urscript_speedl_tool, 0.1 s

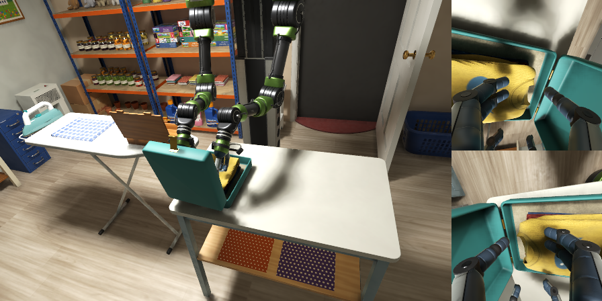R -243 716 905, 4 97 -23, 38 20 90, 56, tips 0 -37 146, 12 36 147, -12 37 147. L -108 718 847, -19 97 -13, -28 -18 -94, 57, tips 0 37 145, 12 -36 146, -12 -36 147. Base. Camera 846, -7 58 81, 99 12 0

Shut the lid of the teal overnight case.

speedl(in_tool([0.000, 0.000, 0.000, 0.00, 0.00, 0.00]), a=5) # right
rq_move(141) # right
set_thumb([0.000, 0.000, 0.000]) # right
set_index([0.000, 0.000, 0.000]) # right
set_middle([0.000, 0.000, 0.000]) # right
speedl(in_tool([0.000, 0.000, 0.000, 0.00, 0.00, 0.00]), a=5) # left
rq_move(141) # left
set_thumb([0.000, 0.000, 0.000]) # left
set_index([0.000, 0.000, 0.000]) # left
set_middle([0.000, 0.000, 0.000]) # left
set_base([0.000, 0.000, 0.00])
